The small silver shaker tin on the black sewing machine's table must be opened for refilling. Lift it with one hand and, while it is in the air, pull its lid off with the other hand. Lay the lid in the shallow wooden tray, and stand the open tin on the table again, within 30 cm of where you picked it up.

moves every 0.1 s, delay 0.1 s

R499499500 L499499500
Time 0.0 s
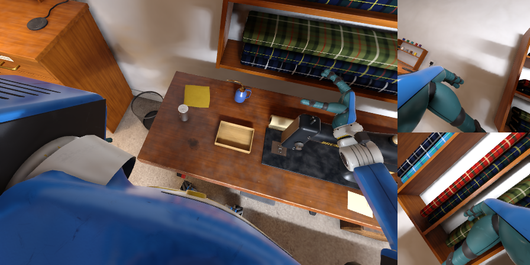C565 R587603338425501566564475573096t515488623i521606624m504606625e608601208 L420621317579514560549544425096t515512623i521394624m504394625e436603207

Rm500498500
Ri498500500m500481499
Ri496500500m500456485
Ri495500500m501445462
Rm502460457
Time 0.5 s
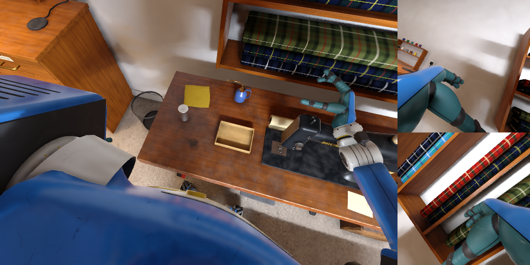C565 R586603338425501566564475573080t515488623i517606624m504560608e608601208 L419621317579514560549544425096t515512623i521394624m504394625e436603207

Ri498500500m502483470
hold
Rm500499494
Rt500501500i500499500m500500495 Lt500499500i500501500m500501500
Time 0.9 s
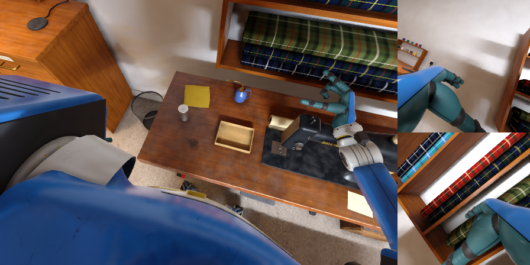C565 R586603338425501566564475573072t515488623i516605624m506543579e608601208 L419621317579514560549544425096t515512623i521394624m504394625e436603207

R495495498499499498500t500512501i500489501 L504503502t500489501i500512501m500512500
R487489495497498496500t500509501i500491501 L510509507t500488501i500514501e496501502
R476484494494496494500t500507501i500492501 L517517513t500487501i500512500m500512500e491502504
R465484493492495492500 L522522518t500494500i500505500m500505500e487503507
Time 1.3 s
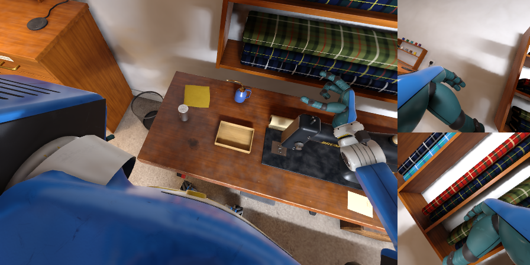C565 R583601337424505565562475574058t515497624i516596625m506544574e609600207 L422623319579513560549544425080t515501624i521407625m504405625e435603207

R455488494490493489500t500511501i500488501m500500498 L527527523497500501500t500496500m500505500e484503509
R447496495488492487500t500504500i500498500m500500499 L531530526491499502500t500492500i500506500e480500508
R444505498487492487500t500513500i500487500m500500499 L534533528486499504500t500498500i500501500m500501500e481501508
R444512500487492487500t500498499i500504499m500500501 L535533529483498505500t500501500i500499500m500501500
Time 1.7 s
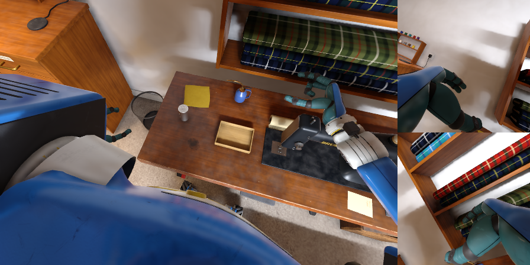C565 R566599335421525556552478583047t515504625i516588626m506544573e616593209 L433634328578519559549539422066t515493624i521413625m504410625e430604210

R447520503487492487500 L534532529483498505500
R450525505487491486500 L534532529482498505500
R454531507488491486500 L534532529482498505500
R458534509488491487500 L534532529483498505500
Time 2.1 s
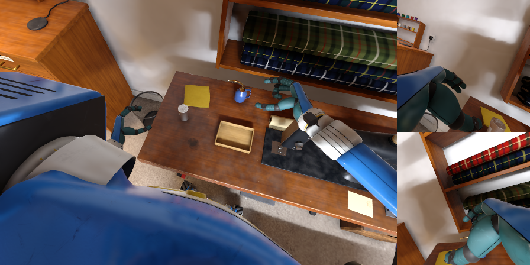C565 R546608336422547542539485591050t515503624i516591625m506544574e619589222 L446648339576537554549524416069t515495624i521411625m504411625e423606216

R464536510488492488500 L532530527484498504500
R471536511489493488500e493492545 L529527524485499504500
R479533510491494490500e492491539 L525523520487499504500
R485529509492495491500 L522519517489499504500
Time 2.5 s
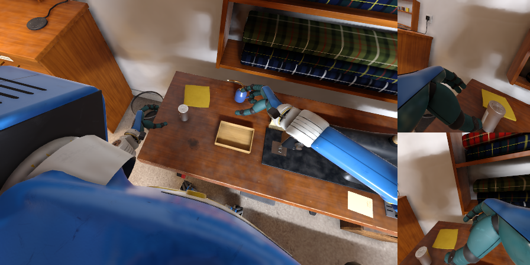C565 R533623339427564526528493596050t515502624i516591625m506544574e617587239 L459660349572551547550509414069t515495624i521411625m504411625e411609231

R491524507493496493500 L518516513491499503500
R495519506495497494500 L515512509493499502500e488501532
R498512504497498497500 L510507505495500501500e492501522
R499505501 L505502502498500501500e496500512
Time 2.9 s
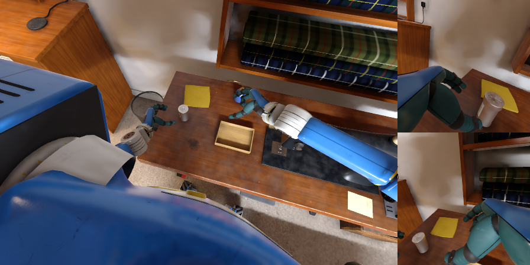C565 R530633342432572516523499597050t515502624i516591625m506544574e614584250 L466667353570558542551501414069t515495624i521411625m504411625e405610245

L501499500e499500503
hold
hold
hold
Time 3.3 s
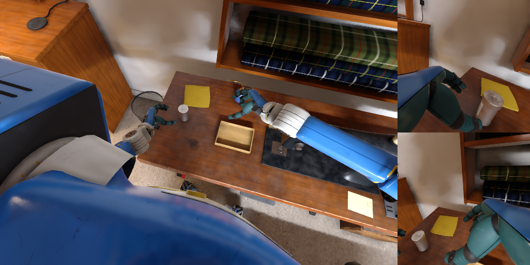C565 R530634342432572516522500597050t515502624i516591625m506544574e614584251 L466667354569559541551500414069t515495624i521411625m504411625e404610248

hold
L500498499
R500498498 L500497499
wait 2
R500498499
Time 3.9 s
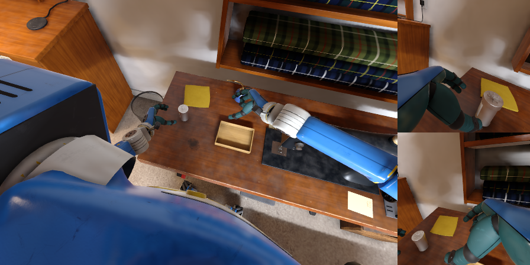C565 R530633342432572516522500597050t515502624i516591625m506544574e614584251 L466667354570559541551500414069t515495624i521411625m504411625e403610248

hold
L503500500t500495500i500505500m500505500
L512508505
L521516510i500505500m500505500
L527521514t500496500i500505500m500505500
L527521514t500496500i500505500m500505500
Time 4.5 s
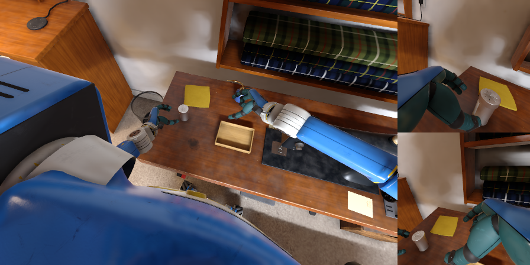C565 R530633342432572516522500597050t515502624i516591625m506544574e614584251 L470670356570559541551500414060t515491624i521416625m504416625e408613250

L522517511t500496500i500505500m500505500
L516512507t500496500i500505500m500505500
L508506503t500496500i500505500m500505500
Lt500496500i500505500m500505500
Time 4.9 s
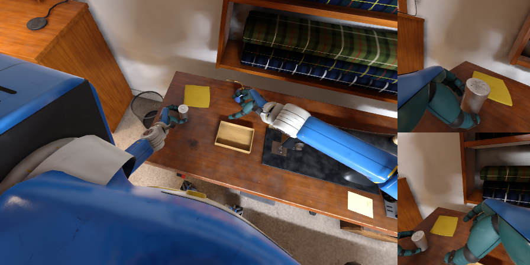C565 R530633342432572516522500597050t515502624i516591625m506544574e614584251 L479677360570559541550500414050t515487624i521422625m504422625e418619253

Lt500496500i500505500m500505500
Lt500496500i500505500m500505500
Lt500496500i500505500m500505500
Lt500495500i500505500m500505500
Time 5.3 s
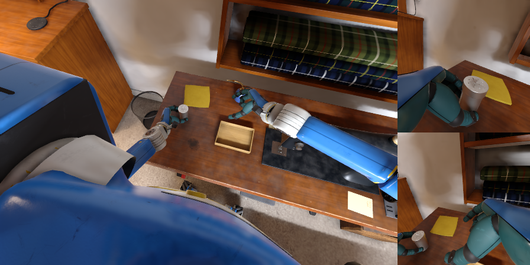C565 R530633342432572516522500597050t515502624i516591625m506544574e614584251 L479678361570559541551500414039t515482625i521428625m504428625e419619254

Lt499500500i500500499m500505500
Lt500494499i500504499m500501499
Lt501486497i500508498m500502498
Lt501479496i500512498m500504498
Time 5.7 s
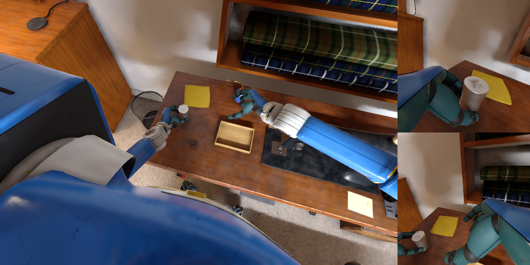C565 R530633342432572516522500597050t515502624i516591625m506544574e614584251 L479678361570559541551500414036t515482625i521430625m504431625e419619254

Li499512497m500506498
Li499513497m500507498
L500496499500501500500
L502489499500504500500t502481496
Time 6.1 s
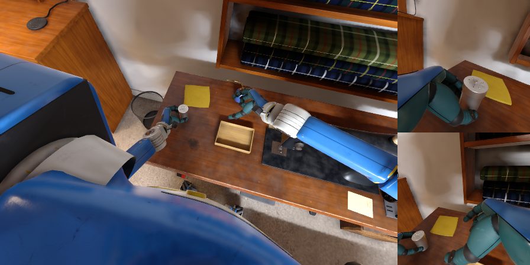C565 R530633342432572516522500597050t515502624i516591625m506544574e614584251 L479678361570559541550500414034t515480624i521431625m504431625e419619254

L505481499500508500500
L512474496500513501500
L520471492500517501500e460477536
L530472488500519501500e465476542
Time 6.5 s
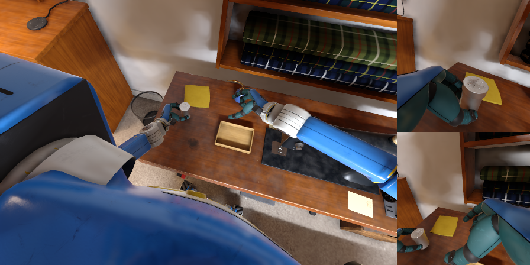C565 R530633342432572516522500597050t515502624i516591625m506544574e614584251 L483671360573560532540500408034t515480624i521431625m504432625e411615259

L536476486499521501500e474478545
L541479485499521501500e484480547
L541482485500521501500e491481548
L539486485500520501500e497483546
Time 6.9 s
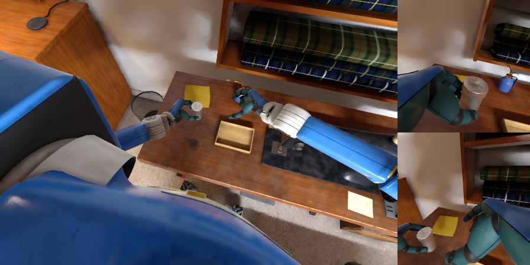C565 R530633342432572516522500597050t515502624i516591625m506544574e614584251 L497663354578561511514500401034t515480624i521431625m504432625e400607275

L536489486500519501500e502485543
L531491487499516500500e505487538
L526492489500513500500
L521494492500510500500
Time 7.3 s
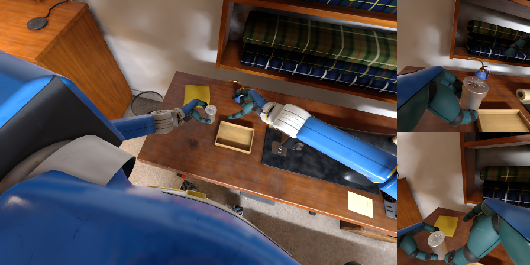C565 R530633342432572516522500597050t515502624i516591625m506544574e614584251 L510659348578562493491500400034t515480624i521431625m504432625e400602291

L516495494500508501500
L509497496
L503498497500502500500
hold
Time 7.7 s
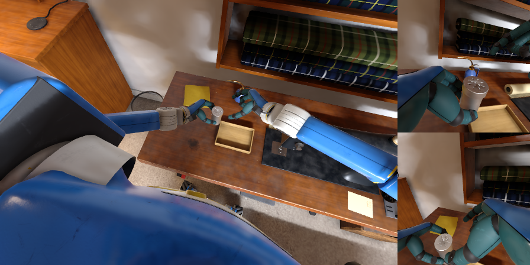C565 R530633342432572516522500597050t515502624i516591625m506544574e614584251 L515658346577563486482500402034t515480624i521431625m504432625e402599299

hold
R499500499t500503500i500497500
R491509501t500506500i500493500 Lt503474493i499518495m500508498
R481520504t500506500 Lt503472492i499519494
